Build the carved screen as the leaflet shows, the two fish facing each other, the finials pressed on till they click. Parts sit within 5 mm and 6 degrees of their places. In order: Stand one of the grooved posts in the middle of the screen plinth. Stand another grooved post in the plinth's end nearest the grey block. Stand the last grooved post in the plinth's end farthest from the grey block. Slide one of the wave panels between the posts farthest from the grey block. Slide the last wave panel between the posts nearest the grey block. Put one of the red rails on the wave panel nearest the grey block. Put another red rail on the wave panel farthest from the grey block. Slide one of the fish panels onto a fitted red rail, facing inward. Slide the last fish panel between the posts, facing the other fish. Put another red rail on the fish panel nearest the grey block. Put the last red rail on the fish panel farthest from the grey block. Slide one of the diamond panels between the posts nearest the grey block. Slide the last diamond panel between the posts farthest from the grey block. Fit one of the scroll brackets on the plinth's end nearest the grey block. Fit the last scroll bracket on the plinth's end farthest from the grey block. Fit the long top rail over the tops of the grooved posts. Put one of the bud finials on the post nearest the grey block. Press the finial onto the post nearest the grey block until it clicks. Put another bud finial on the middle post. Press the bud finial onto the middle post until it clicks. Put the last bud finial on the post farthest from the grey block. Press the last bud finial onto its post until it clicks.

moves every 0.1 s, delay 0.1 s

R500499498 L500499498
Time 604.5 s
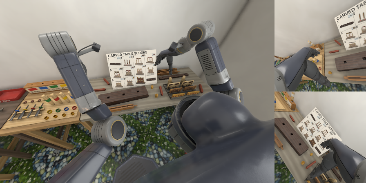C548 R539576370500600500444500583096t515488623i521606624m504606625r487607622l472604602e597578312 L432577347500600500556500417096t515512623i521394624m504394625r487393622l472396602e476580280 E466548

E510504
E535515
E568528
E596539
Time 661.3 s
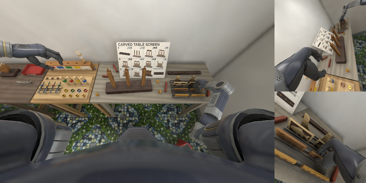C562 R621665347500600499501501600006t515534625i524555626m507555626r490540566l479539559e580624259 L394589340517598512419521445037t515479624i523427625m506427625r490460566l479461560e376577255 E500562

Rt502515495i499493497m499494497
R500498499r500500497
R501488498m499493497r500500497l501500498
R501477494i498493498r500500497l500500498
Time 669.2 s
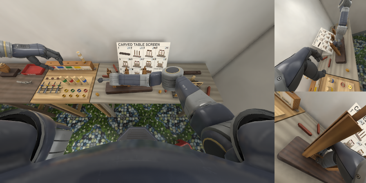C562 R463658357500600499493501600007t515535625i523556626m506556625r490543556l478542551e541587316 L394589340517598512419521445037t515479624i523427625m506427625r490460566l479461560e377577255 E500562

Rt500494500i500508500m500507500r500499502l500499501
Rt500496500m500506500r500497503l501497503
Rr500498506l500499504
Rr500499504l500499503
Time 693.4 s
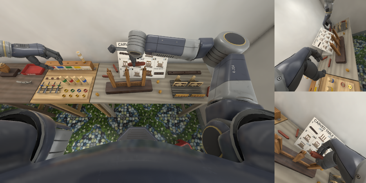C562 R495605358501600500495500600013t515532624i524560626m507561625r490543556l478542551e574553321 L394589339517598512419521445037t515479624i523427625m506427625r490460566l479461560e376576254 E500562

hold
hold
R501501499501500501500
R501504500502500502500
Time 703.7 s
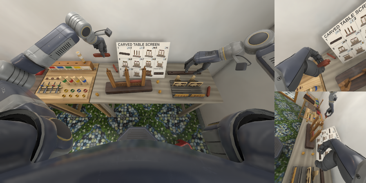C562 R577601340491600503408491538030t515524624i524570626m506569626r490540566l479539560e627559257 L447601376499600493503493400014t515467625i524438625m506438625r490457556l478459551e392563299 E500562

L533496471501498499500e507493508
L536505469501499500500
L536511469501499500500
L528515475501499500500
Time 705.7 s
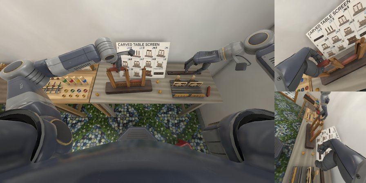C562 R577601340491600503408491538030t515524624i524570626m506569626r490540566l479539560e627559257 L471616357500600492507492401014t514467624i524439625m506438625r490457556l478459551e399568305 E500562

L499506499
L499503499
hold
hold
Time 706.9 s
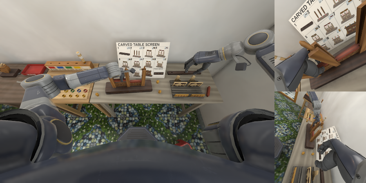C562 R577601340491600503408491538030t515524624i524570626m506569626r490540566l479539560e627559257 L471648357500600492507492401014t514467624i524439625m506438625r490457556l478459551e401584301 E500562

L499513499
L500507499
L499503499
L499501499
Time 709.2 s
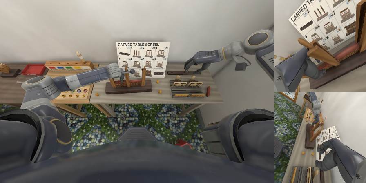C562 R577601340491600503408491538030t515524624i524570626m506569626r490540566l479539560e627559257 L471642356500600493507493401030t515476624i524431625m506431625r490460566l479461559e400581301 E500562

L501477468e493494496
L502479463e494496496
L502481462e496496497
L508484467500500499500
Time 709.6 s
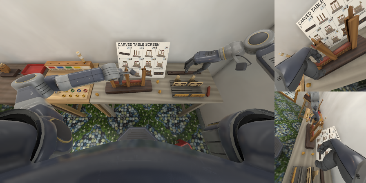C562 R577601340491600503408491538030t515524624i524570626m506569626r490540566l479539560e627559257 L472633344500600493507493401030t515476624i524431625m506431625r490460566l479461559e397579300 E500562

L519490476500500497500
L531496484500500494500t500495500i500505500m500505500
L540501489501500492500e526513516
L546503491501501491500t500495500i500505500m500505500e530513517
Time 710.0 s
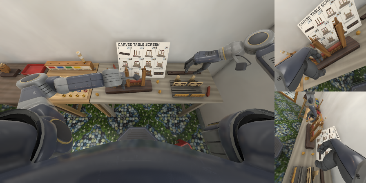C562 R577601340491600503408491538030t515524624i524570626m506569626r490540566l479539560e627559258 L482629333507600494507493400025t515473624i524433625m506434625r490460566l479461559e404583304 E500562

L548504491501501491500t500499500i500501500m500501500e533515515
L548505491501501490500t500495498i500503499m500502499r500499499l500500499e534515512
L548506493502501490500t500497500i500502500m500502500r500499500l501500500e534516509
L549507497502501490500t500497500i500502500m500502500e533515507
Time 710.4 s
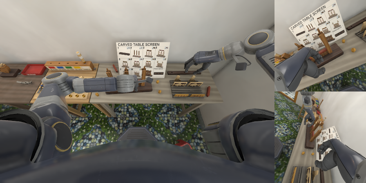C562 R577601340491600503408491538030t515524624i524570626m506569626r490540566l479539560e627559257 L504631329520598495505494400016t515468624i524437625m506437625r490460566l479461559e418589309 E500562

L548508500501500489500t501493498i499504499m500504499r500500497l500500498e532513505
L547510504501500489500t500499500i500501500m500501500r500501500l500500501e530512503
L546511508502501490500t499503501i500499501m500499501r500500501l500500501e528511502
L545512512502501490500m500498501e527510501
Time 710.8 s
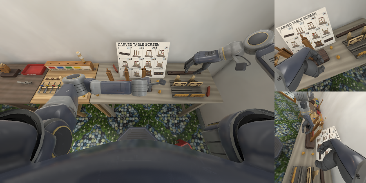C562 R577601340491600503408491538030t515524624i524570626m506569626r490540566l479539560e627559257 L526635330534594496503495400010t516465623i523440625m506440625r490460565l479461559e433594311 E500562

L544513516502501489500i500499500e526508499
L543514519502501489500e526507499
L542514522502501489500e527505499
L541515524501500489500e528504498
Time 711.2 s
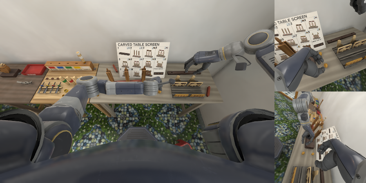C562 R577601340491600503408491538030t515524624i524570626m506569626r490540566l479539560e627559257 L544640336546589498501497400015t515468625i524438625m506438625r490460566l479461560e441597311 E500562

L540515525501500490500e531503497
L539515525502500491500e533501497
L538513525502500491500e535499496
L536512525502500491500e537496495
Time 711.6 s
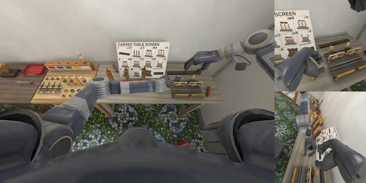C562 R577601340491600503408491538030t515524624i524570626m506569626r490540566l479539560e627559257 L563647347558581498500498400015t515468625i524438625m506438625r490460566l479461560e455598310 E500562

L533511525502500492500
L526508522501500495500
L517504516
L508501511501500499500
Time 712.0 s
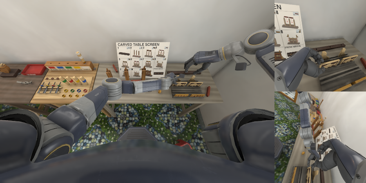C562 R577601340491600503408491538030t515524624i524570626m506569626r490540566l479539560e626559257 L579653358566575498499499400015t515468625i524438625m506438625r490460566l479461560e473595307 E500562

hold
hold
hold
hold
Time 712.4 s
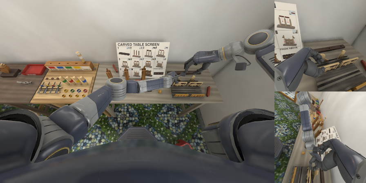C562 R577601340491600503408491538030t515524624i524570626m506569626r490540566l479539560e626559257 L580653360567574499499500400015t515468625i524438625m506438625r490460566l479461560e475594306 E500562

hold
L499510499
L499520498
L498522498
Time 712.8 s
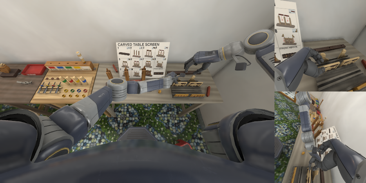C562 R577601340491600503408491538030t515524624i524570626m506569626r490540566l479539560e626559257 L580658360567574499499500400015t515468625i524438625m506438625r490460566l479461560e477595305 E500562

L498518499t500495500i500504500m500505500
L498514499t500494500i500505500
L499509499t500494500i500505500m500506500
Lt500495500i500505500m500506500
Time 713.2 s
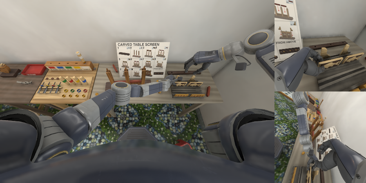C562 R577601340491600503408491538030t515524624i524570626m506569626r490540566l479539560e626559257 L580664360567574499499500400006t515464625i524442626m506443626r490460566l479461560e481597301 E500562

L498500498t500500499i500505500m500501500
Lt500495498i500501499m500502498
Lt501489496i499502498m499504497r500500498l500500499
L499499499t502484495i499504498m499507497r500500497l500500497
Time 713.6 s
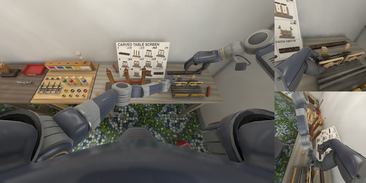C562 R577601340491600503408491538030t515524624i524570626m506569626r490540566l479539560e626559257 L580665360567574499499500400005t515463624i524444625m506444625r490460566l479461559e481597301 E500562

Lt502484495i498507498m499508497r500500497l501500497
Lt501485495r500500497
Lm500508496r500500497l501499498
Li499507497r500500497l500500498
hold
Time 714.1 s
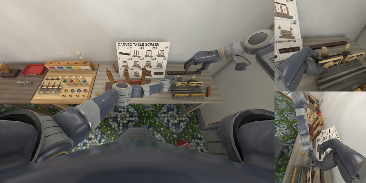C562 R577601340491600503408491538030t515524624i524570626m506569626r490540566l479539560e626559257 L580665360567574499499500400003t515462624i523444626m506444626r490460561l479460556e481597301 E500562

Lr500500497l500500498
hold
L498498498
Lr499499498l500499498
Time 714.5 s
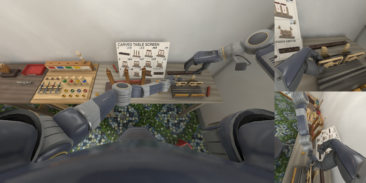C562 R577601340491600503408491538030t515524624i524570626m506569626r490540566l479539560e626559257 L580665360567574499499500400003t515462624i524444625m507444625r491460558l479460553e481597301 E500562

hold
hold
Lr500498499l500499499e502503496
Le501507493
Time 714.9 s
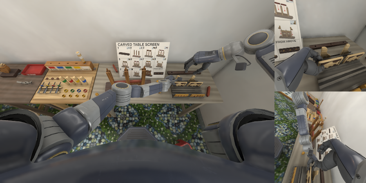C562 R577601340491600503408491538030t515524624i524570626m506569626r490540566l479539560e626559257 L580665360567574499499500400003t515462624i524444625m507444625r490459557l478459552e481597301 E500562

Le501509492
Le502508492
Le503507492
Le503507492
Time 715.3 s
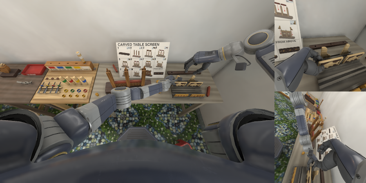C562 R577601340491600503408491538030t515524624i524570626m506569626r490540566l479539560e626559257 L580664360567574499499500400003t515462624i524444625m507444625r490457556l478458551e480601298 E500562

Le504506491
Le505505491
Le505505491
L499497498
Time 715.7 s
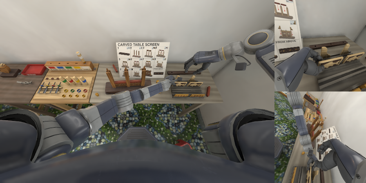C562 R577601340491600503408491538030t515524624i524570626m506569626r490540566l479539560e626559257 L580665360567575499499500400003t515462624i524444625m507444625r490457556l478458551e481605293 E500562

L499488498
L496479497e489509498
L490480490e482515495
L484483485501502500500
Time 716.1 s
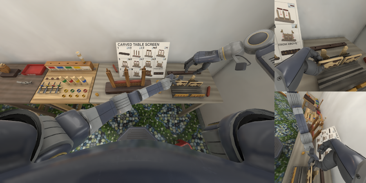C562 R577601340491600503408491538030t515524624i524570626m506569626r490540566l479539560e626559257 L578658358567575499499500400003t515462624i524444625m507444625r490457556l478458551e476609292 E500562

L478482483502506501500
L474479484502510502500
L471474486503513502500
L470470487504516502500
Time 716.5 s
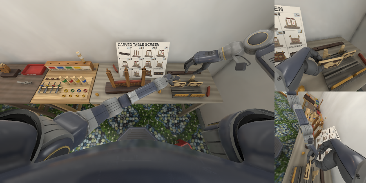C562 R577601340491600503408491538030t515524624i524570626m506569626r490540566l479539560e626559257 L568649352564576494486503401003t515462624i524444625m507444625r490457556l478458551e462616290 E500562

L469469487504518503500
L469468487504519503500
L469469487504519503500
L468470488504518504500e474495509
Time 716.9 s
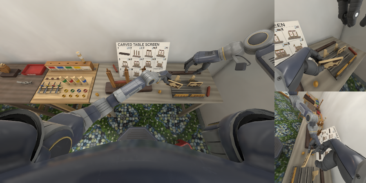C562 R577601340491600503408491538030t515524624i524570626m506569626r490540566l479539560e627559257 L556638347559579484464508407003t515462624i524444625m507444625r490457556l478458551e452618290 E500562

L467472488504518504500e475494509
L466475487504518503500e477494507
L465479487504518503500
L464483486503518504500
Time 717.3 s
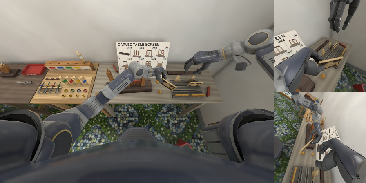C562 R577601340491600503408491538030t515524624i524570626m506569626r490540566l479539560e627559257 L541626341549584475441511420003t515462624i524444625m507444625r490457556l478458551e441616292 E500562

L462486485503518504500
L461489485504519503500e485499497
L459493485504519503500
L458497484504518504500
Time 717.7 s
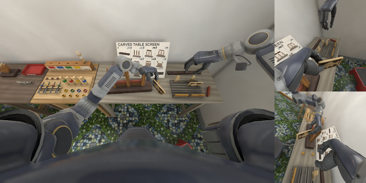C562 R577601340491600503408491538030t515524624i524570626m506569626r490540566l479539560e627559257 L522621334535588468419512443003t515462624i524444625m507444625r490457556l478458551e431616290 E500562

L458499484504518504500
L460500484503517504500
L467500487502514503500
L477500491501510502500
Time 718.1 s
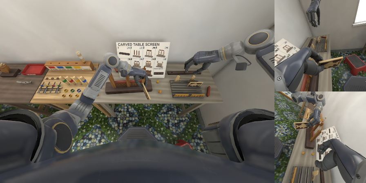C562 R577601340491600503408491538030t515524624i524570626m506569626r490540566l479539560e627559257 L506621327523591467407510464003t515462624i524444625m507444625r490457556l478458551e425616287 E500562

L488500495
R494500497501499500500t500505500i500494500m500494500
R476503488503494498500
R459505479506488496500t500505500i500494500m500494500e500502500
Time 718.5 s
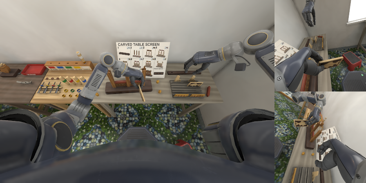C562 R573602338492600505406491534022t515528624i524565626m506565626r490540566l479539560e627560257 L503621326521592466406509468003t515462624i524444625m507444625r490457556l478458551e424616286 E500562

R451506475507486496500t501500500i500498500m500499500e499501504 L498499499500501500500
R450506475507486496500t500504499i500496499m500497499r500500499l500500499e499502507
R450506475507486496500t500502500i500499500m500499500r500501500l500501500e498500513
R451507475507486497500t500504499i500497499m500497499l500500499e497500517
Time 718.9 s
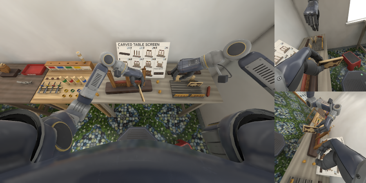C562 R555605329497599513401495515016t515531624i524561625m506562625r490540565l479539559e627560258 L503621326520592466405509469003t515462624i524444625m507444625r490457556l478458551e424616287 E500562

R452507476507486497500t501508498i499496499m500495499r500501498l500500498e496498522
R451507476507486496500t500500501i500501500m500501500r500500501l500500501e493494531
R451507475507486496500l500500501e491492536
R451506475507486497500e484490542
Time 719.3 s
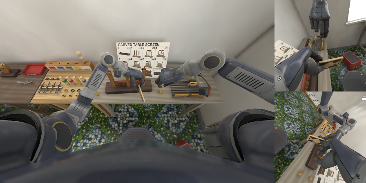C562 R531608318499597524400501491013t515533624i523561625m506561625r490541566l478539559e624557273 L503621326520592466405509469003t515462624i524444625m507444625r490457556l478458551e424616287 E500562

R452506475507486497500
R454507476506486497500
R463505481505489497500
R474503486504493498500
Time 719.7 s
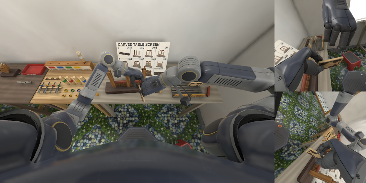C562 R512611309498595532404508472015t515532625i524562625m506562625r490541566l478539559e613553293 L503621326520592466405509469003t515462624i524444625m507444625r490457556l478458551e424616287 E500562

R487501492e487495515
hold
R500500499500499500500
hold
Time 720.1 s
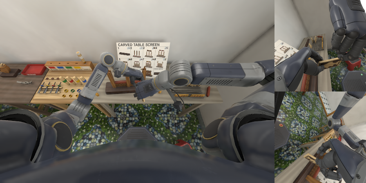C562 R508612307498594534405509469015t515532625i524562625m506562625r490541566l478539559e610552297 L503621326520592466405509469003t515462624i524444625m507444625r490457556l478458551e424616287 E500562

R500500499
hold
hold
R500504501500500501500
R499510504500501502500
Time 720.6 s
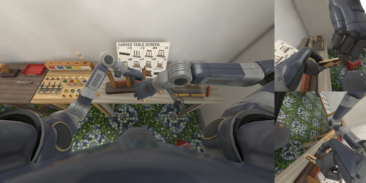C562 R509612307498594534406509469015t515532625i524562625m506562625r490541566l478539559e610552297 L503622326520592466405509469003t515462624i524444625m507444625r490457556l478458551e424616287 E500562

R499513505500501502500
R499514505
R499514505500500501500
R498514504t500502499i500499500m500499500
